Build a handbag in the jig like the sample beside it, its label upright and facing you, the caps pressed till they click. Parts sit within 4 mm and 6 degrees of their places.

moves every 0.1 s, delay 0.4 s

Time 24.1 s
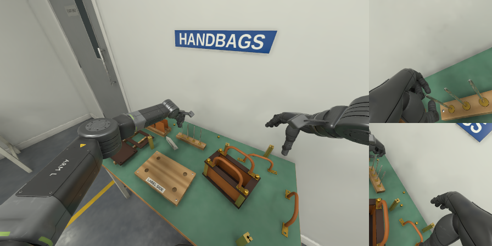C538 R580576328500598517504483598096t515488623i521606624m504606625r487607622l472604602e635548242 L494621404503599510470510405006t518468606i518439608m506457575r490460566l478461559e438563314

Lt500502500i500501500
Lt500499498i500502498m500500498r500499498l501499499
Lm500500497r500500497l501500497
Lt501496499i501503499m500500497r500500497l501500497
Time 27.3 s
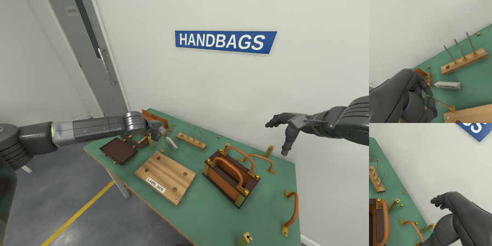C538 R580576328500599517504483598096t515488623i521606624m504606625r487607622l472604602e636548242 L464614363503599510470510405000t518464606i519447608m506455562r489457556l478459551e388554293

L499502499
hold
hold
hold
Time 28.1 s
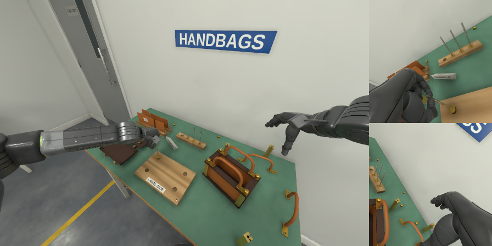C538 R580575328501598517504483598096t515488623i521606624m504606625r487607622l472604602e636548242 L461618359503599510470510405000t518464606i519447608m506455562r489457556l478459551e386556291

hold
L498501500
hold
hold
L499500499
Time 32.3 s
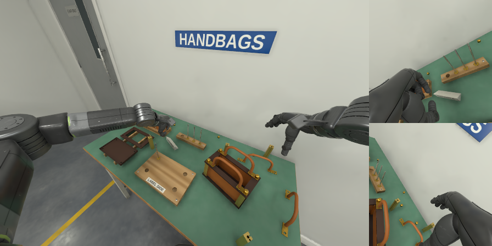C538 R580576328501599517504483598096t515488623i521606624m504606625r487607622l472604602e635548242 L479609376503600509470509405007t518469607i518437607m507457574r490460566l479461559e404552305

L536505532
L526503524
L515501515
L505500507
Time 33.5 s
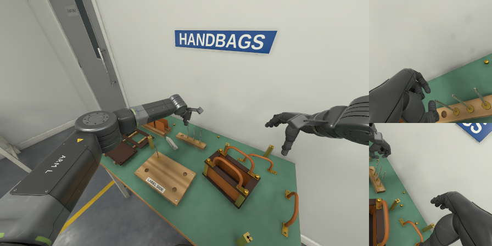C538 R580576328500598517504483598096t515488623i521606624m504606625r487607622l472604602e635547242 L503613399503599510469510405007t518469607i518437607m507457574r490460566l479461559e439558315

L498505499
L499499499
Lt500497500i500502501
Lt500495500i501505501
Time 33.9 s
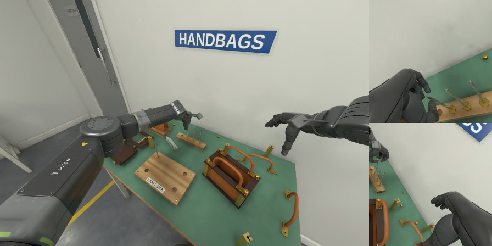C538 R580576328500599517504483598096t515488623i521606624m504606625r487607622l472604602e635548242 L503621398503600509469510405007t518469607i518437607m507457574r490460566l479461559e440562314

Li501505500
Li501506500
Li500506500
Lt500499500i500505500
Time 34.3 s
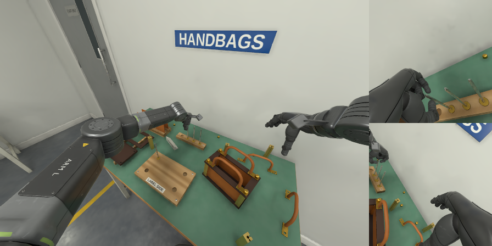C538 R580576328500598517504483598096t515488623i521606624m504606625r487607622l472604602e635548242 L503622399503600510469510405004t518467607i518439608m507457574r490460566l479461559e440563315

L499499499t500498500i501505499
Lt500501499i500502499
Lt500499498i500503498m500500498r500500498l500499498
Lm500500497r500500497l500500497
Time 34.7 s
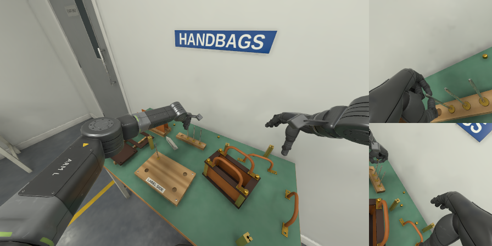C538 R580576328500599517504483598096t515488623i521606624m504606625r487607622l472604602e635548242 L503622399503600510469510405000t518464607i519445609m507457574r490460566l479461559e440563314

Lt501496498i501503498m500500497
Lm500500497r500500497l501500498
Lm500500497r500500497l501499498
Lt500497499i500503499m500500497
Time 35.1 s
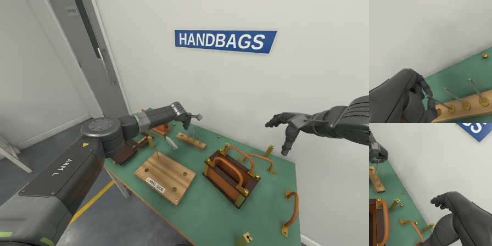C538 R580576328500599517504483598096t515488623i521606624m504606625r487607622l472604602e635548242 L503622399503600510469510405000t517465606i519447608m507457572r490460564l479461557e440563314

L499497499t500496498i500504498m500500497r500499498l500499498
L499495499m500500497r500499497
L499490499t501495498i501504498m500500497l500499498
L499485499m500499498r500499498
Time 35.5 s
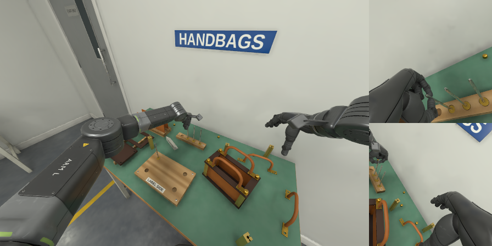C538 R580576328500599517504483598096t515488623i521606624m504606625r487607622l472604602e635548242 L503622399503600510469510405000t518464606i519447608m507457568r490460561l479460555e440563314

L498476499e498485501
L498469498m500499498r500499498l500499499
L496462495
L493458492
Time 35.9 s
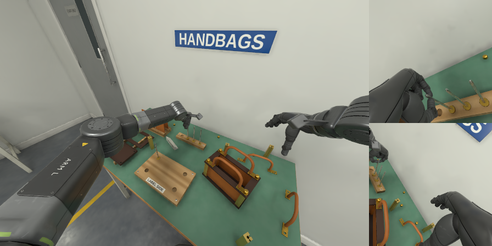C538 R580576328500599517504483598096t515488623i521606624m504606625r487607622l472604602e635548242 L503620398503600510469510405000t518464606i519447608m507457565r490459558l479459552e440562314

L488457487
L483461482e473475495
L478467476
L473473472
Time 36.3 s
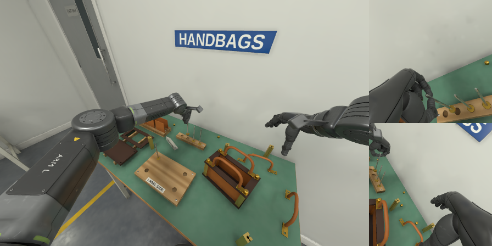C538 R580576328500599517504483598096t515488623i521606624m504606625r487607622l472604602e635548242 L503608398503599510469510405000t518464606i519447608m507455563r490458556l478458551e438556315

L468480468
L466484465
L465487463
L464488462
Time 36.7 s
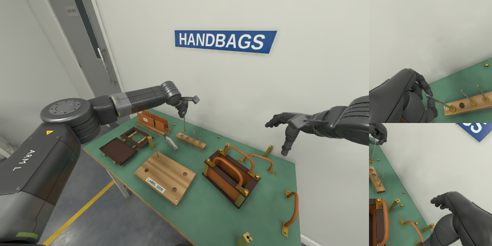C538 R580576328500599517504483598096t515488623i521606624m504606625r487607622l472604602e635548242 L496594391503599510469510405000t518464606i519447608m507455563r490458556l478458551e428547313

L464489462e458492476
L464489462e458493473
L464490461e460494471
L464490462
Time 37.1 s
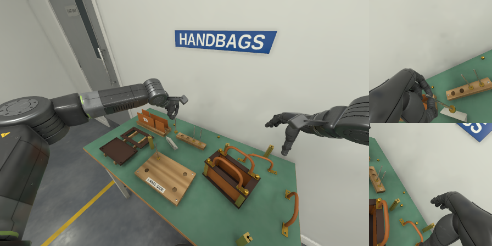C538 R580576328500599517504483598096t515488623i521606624m504606625r487607622l472604602e636548242 L483588376503599510470511405000t518464606i519447608m507455563r490458556l478458551e407543305

L464491462
L465493463
L466497464
L469503467
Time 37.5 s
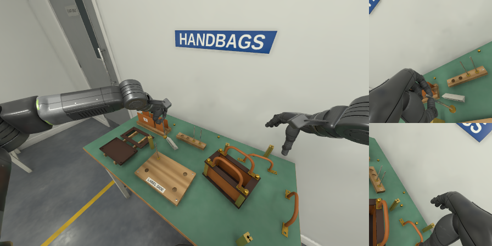C538 R580576328500598517504483598096t515488623i521606624m504606625r487607622l472604602e636548242 L471585364503599510469511405000t518464606i519447608m507455563r490458556l478458551e395541297

L472512471
L477521476
L483531482
L489539488e490514486
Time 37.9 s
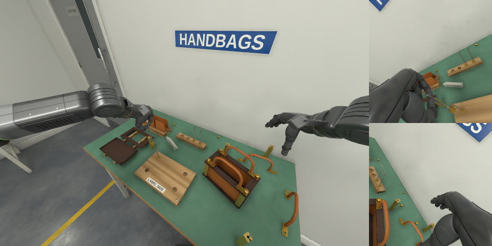C537 R580576328500599517504483598096t515488623i521606624m504606625r487607622l472604602e636548242 L458583350503599510469511405000t518464606i519447608m507455563r490458556l478458551e381542285

L494545493e495514493
L497547497e499514499
L499544499e500515502
L499539500e501513503
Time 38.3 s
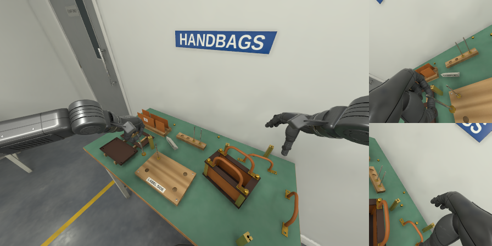C537 R580576328500598517504483598096t515488623i521606624m504606625r487607622l472604602e636548242 L450592342503599510469510405000t518464606i519447608m507455563r490458556l478458551e373547274

L500532500
L500523500
L500516499
L500509499
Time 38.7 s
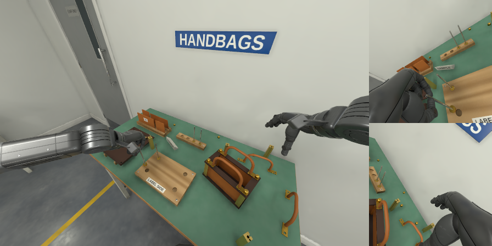C537 R580576328501598517504483598096t515488623i521606624m504606625r487607622l472604602e636547242 L449609340503599510469510405000t518464606i519447608m507455563r490458556l478458551e372552273

L500504500
hold
L499499500
hold
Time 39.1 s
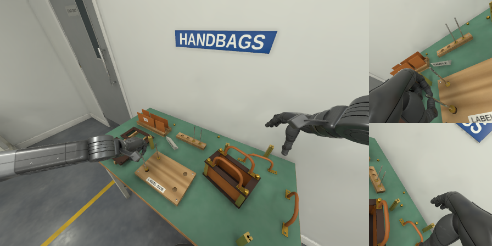C538 R580575328501598517504483598096t515488623i521606624m504606625r487607622l472604602e636548242 L449618340503600510469510405000t518464606i519447608m507455563r490458556l478458551e373556274

hold
L500500500
L499501500
L499502500
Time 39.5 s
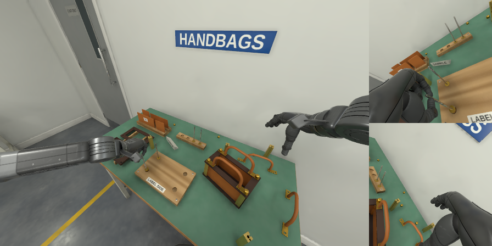C538 R580575328501598517504483598096t515488623i521606624m504606625r487607622l472604602e636548242 L449619340503599510469510405000t518464606i519447608m507455563r490458556l478458551e373556274

L499502500
L500502500
L500502500t501496499i501505497r500499499
hold
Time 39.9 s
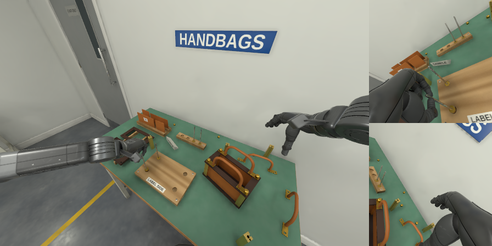C538 R580575328501598517504483598096t515488623i521606624m504606625r487607622l472604602e636548242 L449619340503599510469510405000t518464606i519447608m507455563r490458556l478458551e373556274

L500500500
hold
hold
hold
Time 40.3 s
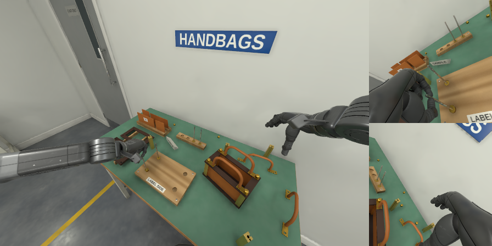C538 R580575328501598517504483598096t515488623i521606624m504606625r487607622l472604602e636548242 L449620340503600510469510405000t518464606i520448608m507455563r490457556l478458551e373557274

hold
L500500500
hold
hold
L500499500
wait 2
L500501500
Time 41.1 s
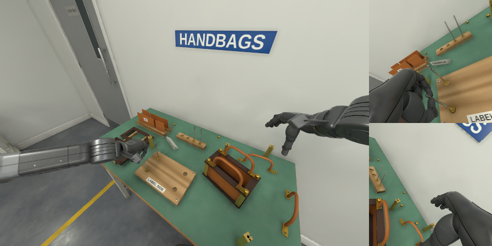C538 R580575328501598517504483598096t515488623i521606624m504606625r487607622l472604602e636548242 L449620340503599510469510405000t518464606i520448608m507455563r490457556l478458551e373557274

L500503500t501497498i500504498
Lt500499499i500501499
Lt500501500i500499500
L500500500t500501500
Lt500502500i500498500
Lt500503500i500498500
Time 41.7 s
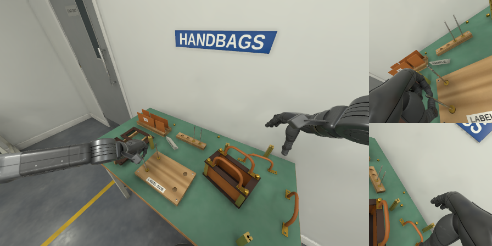C537 R580575328501598517504483598096t515488623i521606624m504606625r487607622l472604602e636548242 L449621341503599510469510405000t518464606i519448608m507455563r490457556l478458551e373557274

Lt500506501i500493500m500500502r500501501l500501501
Lt500504500i499492500m500501506r500501502l500500503
Lt500501500r500502506l500501504
Lm500500506r500501504
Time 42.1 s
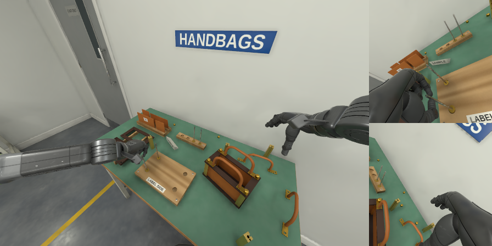C537 R580575328501598517504483598096t515488623i521606624m504606625r487607622l472604602e636548242 L449621341503599510469510405001t518466606i519445608m507455563r490457556l478458551e373558274

Li499499500m499500506l501503504
Lt499499500r500502503l501502503
Lr500502503l501501503
Lm500500501r500501503
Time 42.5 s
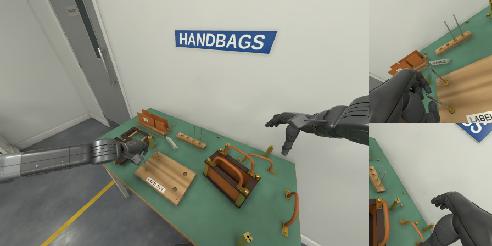C537 R580575328501598517504483598096t515488623i521606624m504606625r487607622l472604602e636548242 L449621341503599510469510405008t518470607i519437608m507456568r490459560l478459555e373558274

hold
Lr500499501l500500501
Lr500499501
Lr500499501
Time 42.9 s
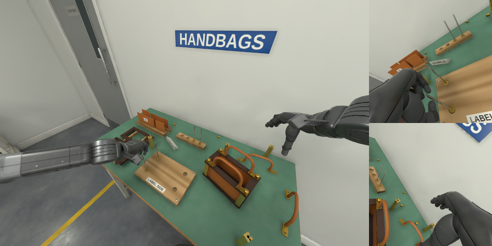C537 R580575328501598517504483598096t515488623i521606624m504606625r487607622l472604602e636548242 L449621341503599510469510405008t517469607i518437608m506457574r490461565l479461559e373558274

L499492499
L499479499
L506467505
L518463515e512483519
L532470526e525484536
L542484535e535489546
L548498539e542497549
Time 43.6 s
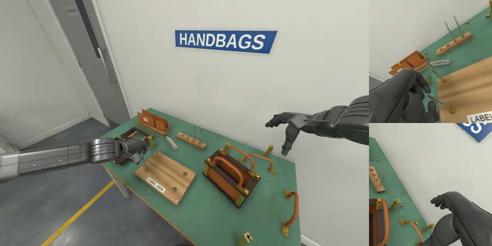C538 R580575328501598517504483598096t515488623i521606624m504606625r487607622l472604602e636548242 L449619340503599510469510405008t517469607i518437608m506457574r490460566l479461560e373557274

L550503540e547499547
L550503540
L549504539501499499500
L549504539
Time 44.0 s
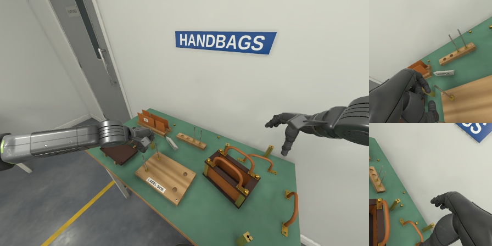C537 R580576328501598517504483598096t515488623i521606624m504606625r487607622l472604602e636548243 L459608349503599510469510405008t517469607i518437608m506457574r490460566l479461560e380552285

L549504539
L549503540e558504526
L548504540
L547504539
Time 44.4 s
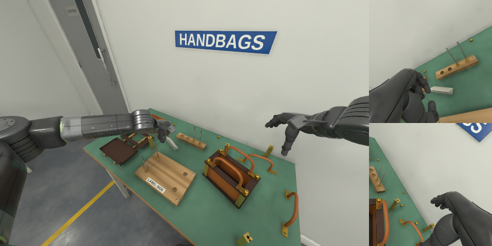C537 R580576328501599517504483598096t515488623i521606624m504606625r487607622l472604602e636548242 L478609364503600509470509405008t517469607i518437608m506457574r490460566l479461560e398552301

L544503536
L536502530
L525502522
L514501513
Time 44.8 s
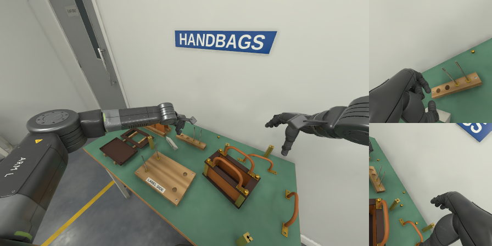C538 R580576328501599517504483598096t515488623i521606624m504606625r487607622l472604602e635548242 L499611381503600509470510405008t517469607i518437608m506457574r490460566l479461560e426555313

hold
L500499501
hold
hold
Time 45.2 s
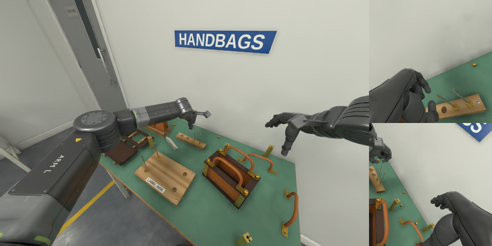C538 R580576328500599517504483598096t515488623i521606624m504606625r487607622l472604602e635548242 L511613391503600509470509405008t517469607i518437608m506457574r490460566l479461560e440557315

hold
hold
L498499499
hold
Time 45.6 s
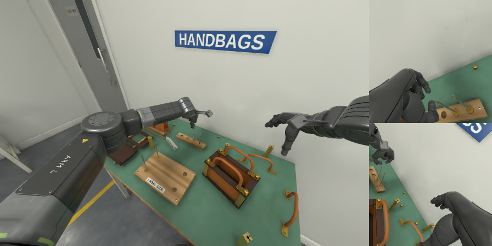C538 R580576328501598517504483598096t515488623i521606624m504606625r487607622l472604602e635547242 L513613393503599510470510405008t517469607i518437608m506457574r490460566l479461560e443558315

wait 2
L499508499
L499517498
L499523498e504509500
L499519499
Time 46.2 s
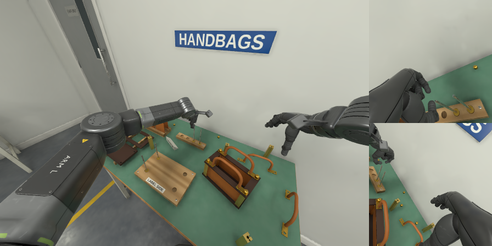C538 R580576328500599517504483598096t515488623i521606624m504606625r487607622l472604602e635548242 L513613393503599510470510405008t517469607i518437608m506457574r490460566l479461560e442558315

L499512499500500500500
hold
hold
L499499499t500497500i500503500
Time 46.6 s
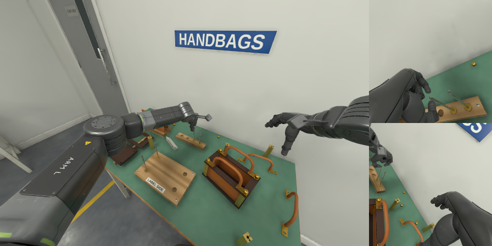C538 R580576328500599517504483598096t515488623i521606624m504606625r487607622l472604602e635547242 L513620393503599510470510405008t517469607i518437608m506457574r490460566l479461560e443561315

Lt500495500i500506500
hold
Li501506500
Li501506499
Lt500499500i501506499
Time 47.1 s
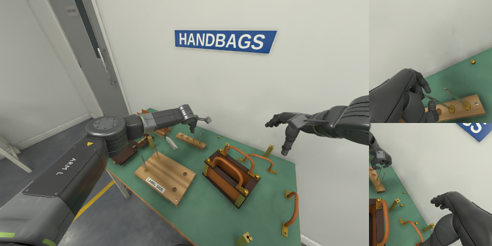C538 R580576328500598517504483598096t515488623i521606624m504606625r487607622l472604602e635547242 L513621392503599510470510405007t517469607i518437608m506457574r490460566l479461560e443562315

Lt500498499
Lt501500499i500501499
Lt501499498i500502498m500500497r500500497l500499498
Ll501500497
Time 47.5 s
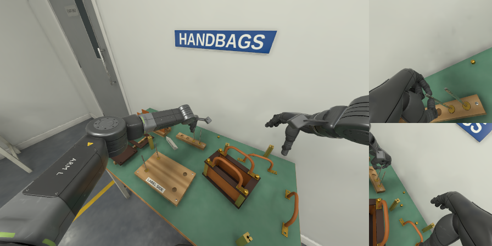C538 R580576328500599517504483598096t515488623i521606624m504606625r487607622l472604602e635547242 L513622392503599510470510405000t517464607i519445608m506457574r490460566l479461560e443562315

Lt500497499i501504499m500500497r500500497l501500497
Lm500500497r500500497l501500498
Lm500500497l500499498
Lt500496498m500500497r499499498
